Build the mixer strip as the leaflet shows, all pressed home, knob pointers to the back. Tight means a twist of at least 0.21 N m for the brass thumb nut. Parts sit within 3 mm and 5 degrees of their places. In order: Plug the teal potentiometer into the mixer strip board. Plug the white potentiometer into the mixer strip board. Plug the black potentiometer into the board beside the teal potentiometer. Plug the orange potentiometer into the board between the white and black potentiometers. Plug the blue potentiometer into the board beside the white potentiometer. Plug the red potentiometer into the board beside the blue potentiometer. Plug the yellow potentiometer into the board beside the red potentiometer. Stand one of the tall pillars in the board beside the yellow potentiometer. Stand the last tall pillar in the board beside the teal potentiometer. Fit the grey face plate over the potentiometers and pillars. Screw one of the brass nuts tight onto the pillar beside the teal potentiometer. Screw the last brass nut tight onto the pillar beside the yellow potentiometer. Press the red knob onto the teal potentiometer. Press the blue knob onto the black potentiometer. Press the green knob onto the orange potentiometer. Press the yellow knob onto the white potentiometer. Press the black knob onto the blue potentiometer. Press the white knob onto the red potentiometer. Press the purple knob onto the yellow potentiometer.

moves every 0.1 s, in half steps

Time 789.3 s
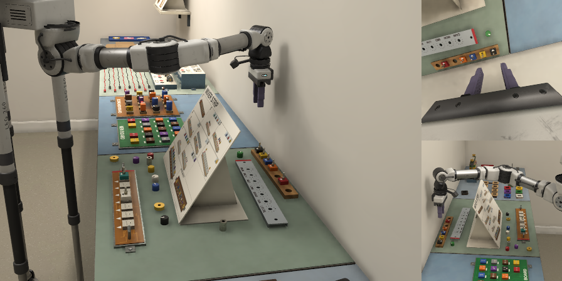C523 R547620619506600501480500598040e471569565

R501622502
R499616503
R499600503501498497500
R498580501
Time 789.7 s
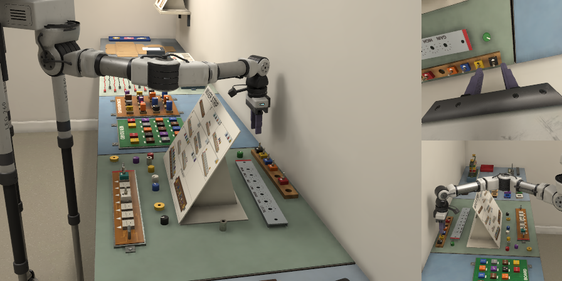C523 R548644619507600502478500597040e471581564

R498556501
R500536500
R500516500
R500504500
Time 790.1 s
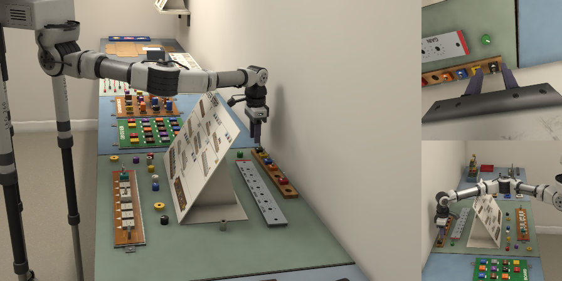C523 R547650619507600502478500597040e471585564

R500500500
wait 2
Re504478503
Re506450506
R499500498
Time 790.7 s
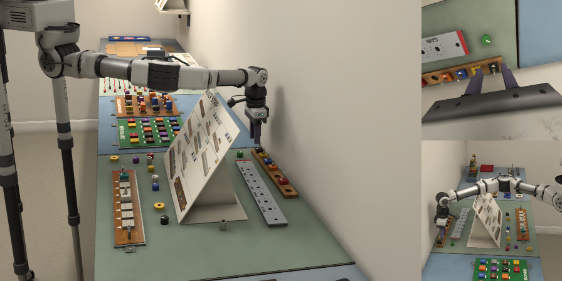C523 R547651619507600502478500597040e471580564

R497500499501500502500e505434518
R497506499499500503500e503422528
Re503428532
Re499444528
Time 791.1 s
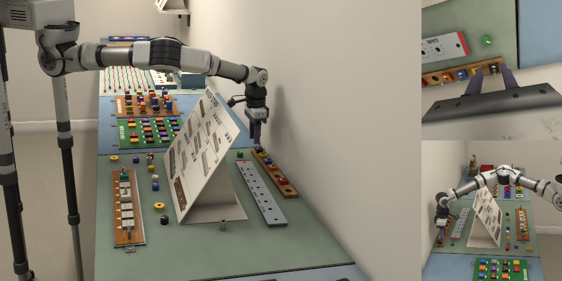C523 R547651619507600501478500597040e472567569

R499500498e498446530
R499500498e498450535
R499500498e501456540
R501500497e499468532
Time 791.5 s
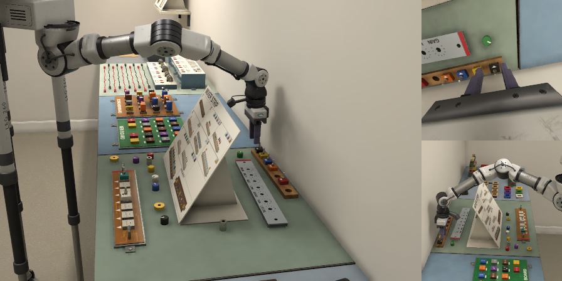C523 R547651619507600502477500597040e471556577

Re499482519
hold
hold
R502500504
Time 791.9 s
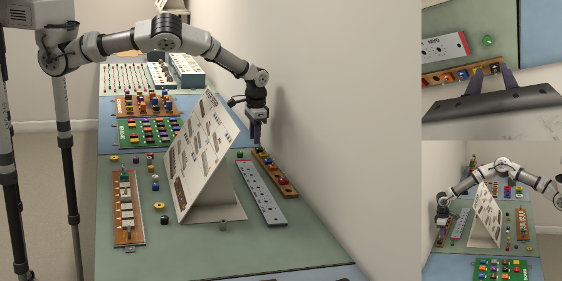C523 R548650619507600502477500597040e471554579

R520504508500502500500e507526505
R534512514e517554511
R526542511e517568507
R509564504e512566496
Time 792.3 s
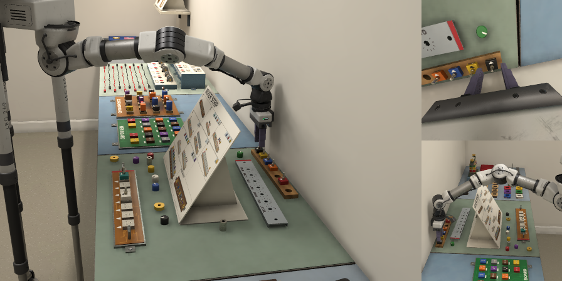C523 R552656621506600502478500598040e474563581

R502552499500500500500e508552494
R500526500e503530494
R500508500
hold
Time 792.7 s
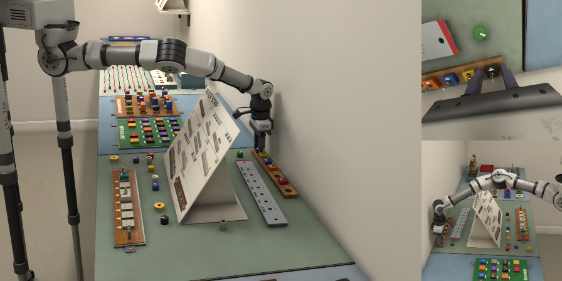C523 R552662621507600502478500598040e475570579

hold
R500500500500500500460
hold
hold
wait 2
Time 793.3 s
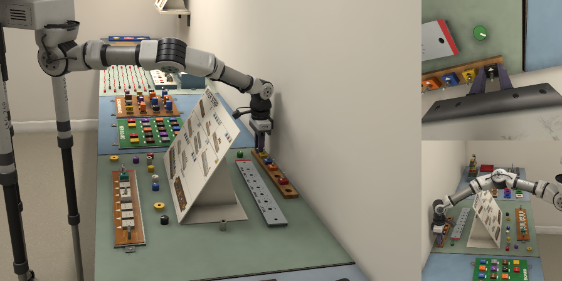C523 R552662621507600502478500598026e475570579

hold
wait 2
R498474501e498496488
R493450499e492478477
R469442494e484452461
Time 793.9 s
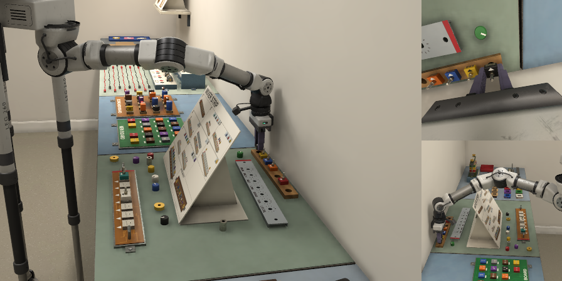C523 R552657621507600502478500598026e474568577

R442448497e476438450
R423464525e478456455
R416478560e485466481
R411490581
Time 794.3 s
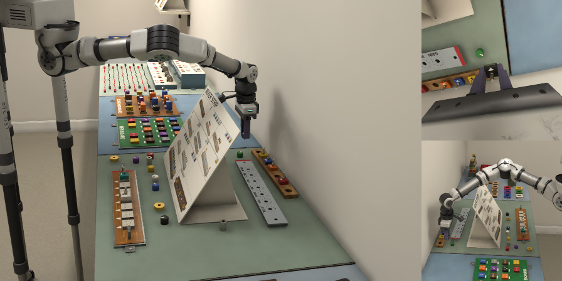C523 R537649626507600502478500598026e470558569

R405496577
R390498553e489482483
R380500525e483496455
R375500498e476496442
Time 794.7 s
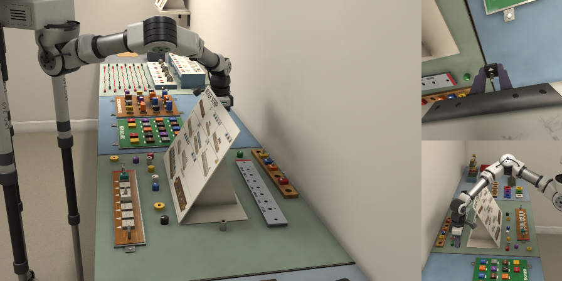C523 R514648638507600501478500598026e467553566

R373498483e472496438
R372498477e470498439
R374500471e469508437
R380500457e463514429
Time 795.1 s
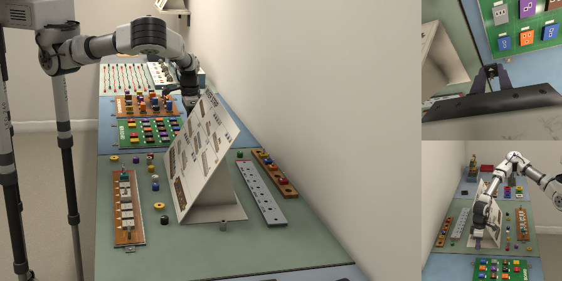C523 R487648634507600501478500598026e461553553

R390500442e453500428
R413500417e434500413
R438500395e411516391
R469500381501500502500e391512392
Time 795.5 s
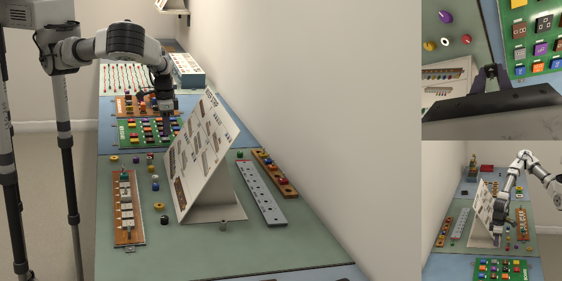C523 R468648616507600501478500598026e447554534

R491500376
R499500374
R495500376e377492438
R487500376e366520439
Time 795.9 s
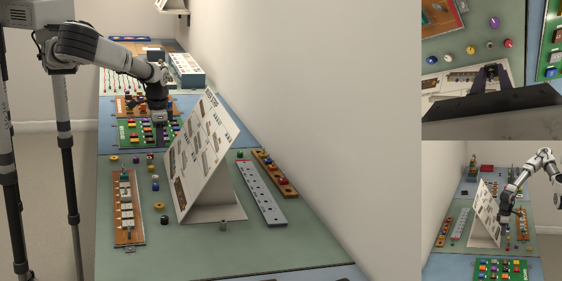C523 R466648589506600502478500598026e420553517

R473500376499500498500e357520451
R456500383
R440500391
R432500400
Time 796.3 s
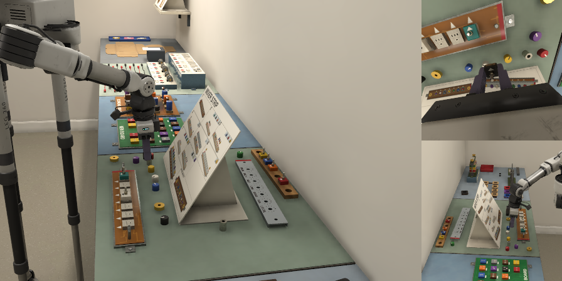C523 R457648563507600502478500598026e389554509

R430502410
R443516431
R460530451
R480534474
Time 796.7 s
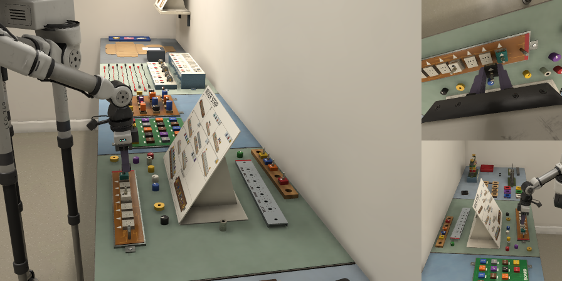C523 R445651548507600501478500598026e367552512

R494530492500500500500
R500518500
R500506500
hold
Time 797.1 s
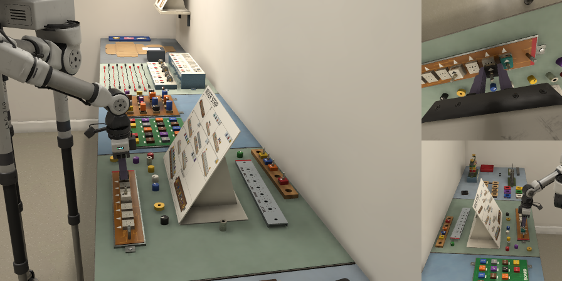C523 R444656546507600501478500598026e367555511

hold
R502510495
R503518489500498500500
R503516492
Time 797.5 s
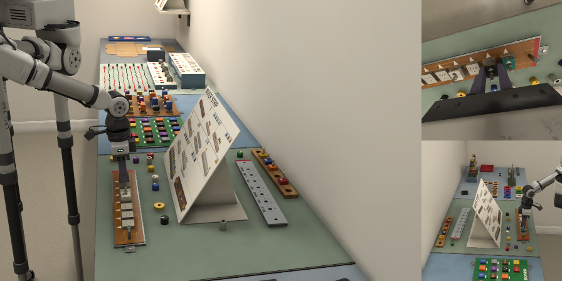C523 R444658545507600501477500597026e367556511

R501512497
R500510500
R501510502
hold
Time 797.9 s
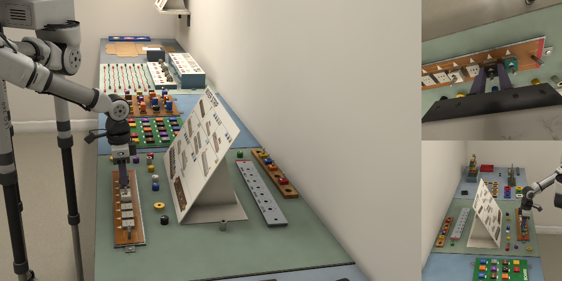C523 R444659545507600501477500597026e368557510

hold
R502502499
R502496499
R503494501
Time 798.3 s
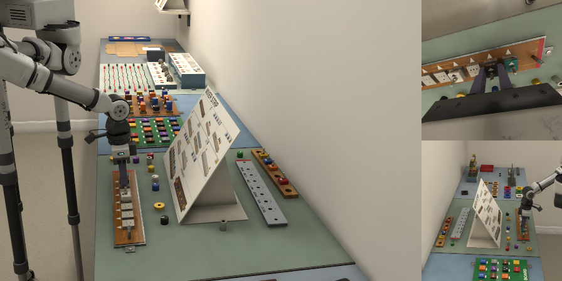C523 R444659545507600501477500597026e368557510

hold
R501502502
R502508499
R502510499
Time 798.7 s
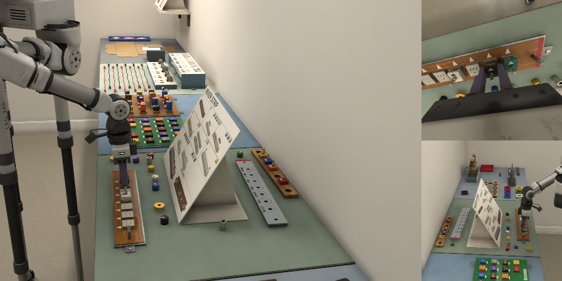C523 R445659545507600501477500597026e368557510

R500510500
hold
hold
hold
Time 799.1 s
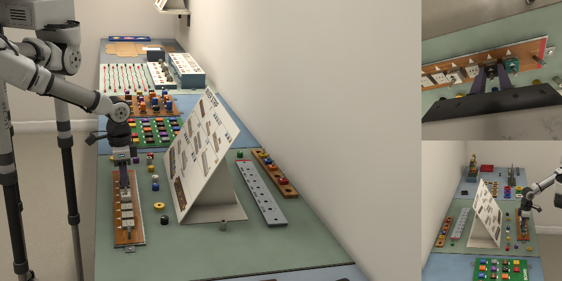C523 R444661545507600501477500597026e369558510

R500508500
R500516500
R500520500e500524496
R500526500e502526495
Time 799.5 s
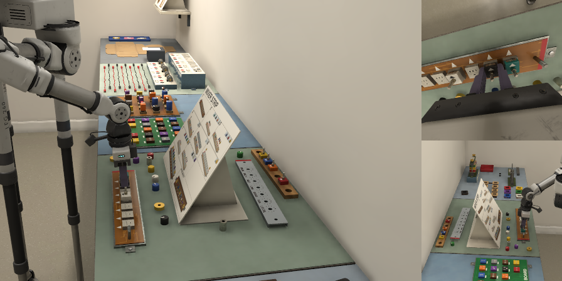C523 R444661545507600501477501597026e369559509

R500526500
hold
R500518500
R500510500
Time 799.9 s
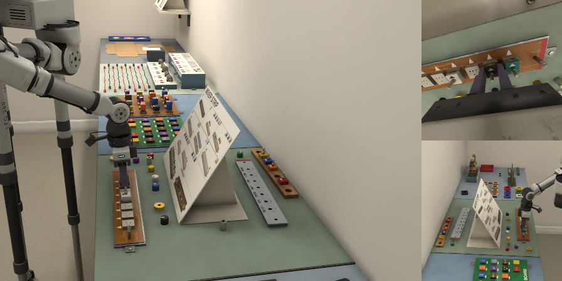C523 R444661545507600501477501597026e369560509

R500508500
hold
hold
R500504500
R500500500
R500498500
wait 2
R500500500500500500500
hold
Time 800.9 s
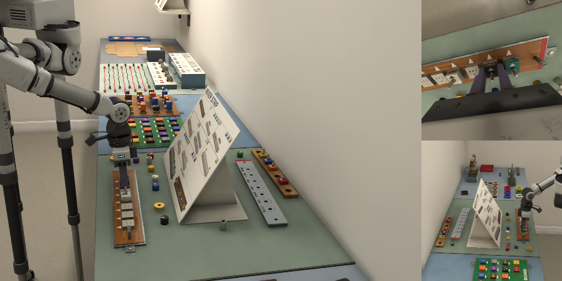C523 R444661545507600501477501597026e369559510

hold
hold
R500500500500500500510
R500500500500500500509
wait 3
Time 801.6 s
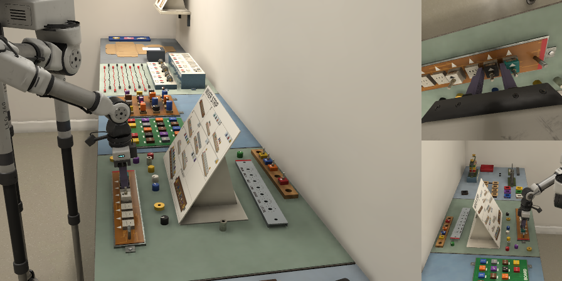C523 R444661545507600501477501597035e369559510

hold
R500490500
R500466500503500501500
R501446502503500501505
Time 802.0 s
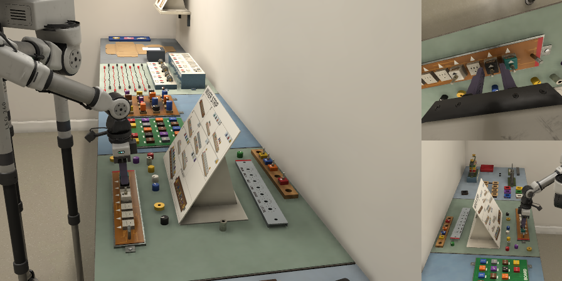C523 R445656545507600502477500597035e368557510

R506444508e489472510
R518454525500502500500e504506498
R541472553500504500500e550526483
R560486579500508500500e602524480
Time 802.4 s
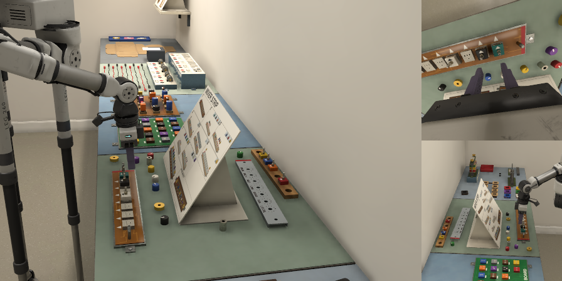C523 R451648553507600502479500598040e371556510

R570496594501512502500e634518484
R568500602501518502500
R556500611503524501500
R542500618503530501500
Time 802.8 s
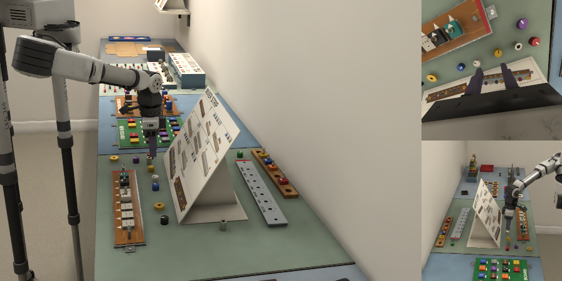C523 R464647577506600502494498600040e401559509

R526500622503534501500
R513500624503534501500
R503500625505534502500
R502500623505536502500
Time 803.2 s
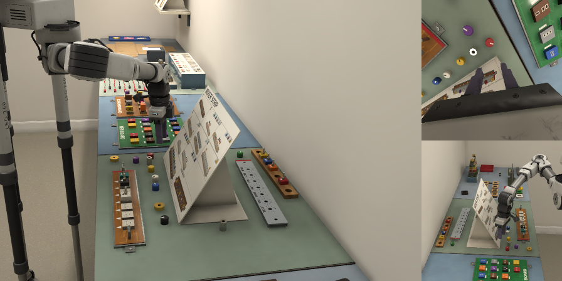C523 R466647604505600503520496598040e430563518

R513500622504536500500
R532500616504536500500
R562500601504536500500
R589500579504534500500
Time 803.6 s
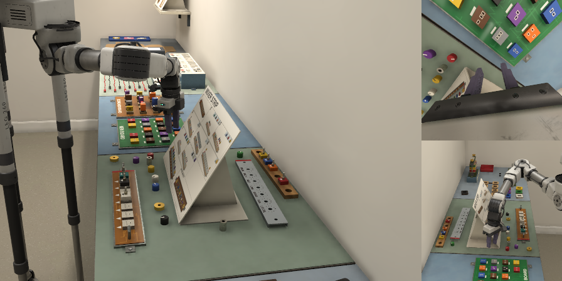C523 R476647628506600504545493589040e453567536

R610500558504534498500
R622500538504536498500e540524549
R628500528504536498500
R627502519504534498500
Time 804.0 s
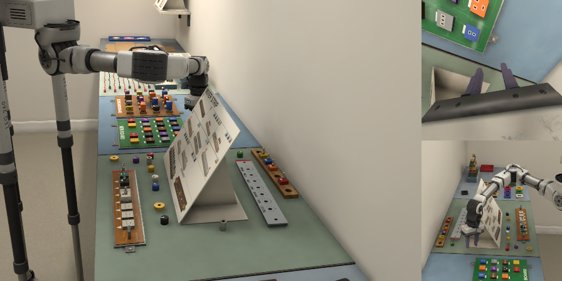C523 R502647636508600505566491574040e463572549

R628502507504534498500
R628500485504534495500
R621500454504536495500
R607500428503536496500
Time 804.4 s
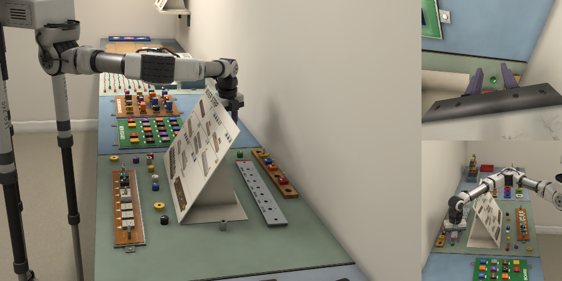C523 R527647632510599505583489554040e467575557

R588500406503534496500
R573500389503534496500
R565500382503532496500
R560500382503528496500
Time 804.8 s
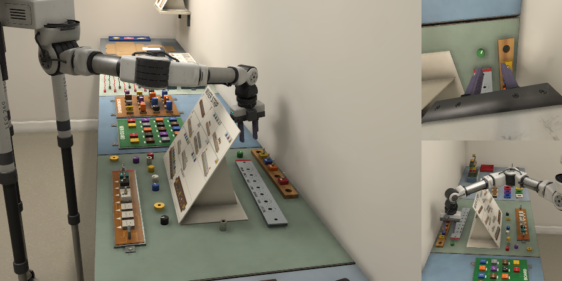C523 R543647609513599505594486532040e465576551

R557500386501522497500
R554500392499516498500
R546504408499510498500
R536508427
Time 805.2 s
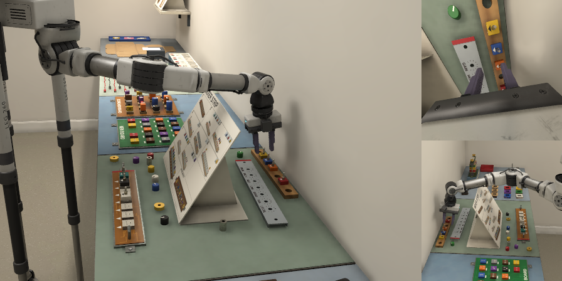C523 R554648587514599504596485522040e463578548

R524512451499502498500
R515512472
R505508488
hold
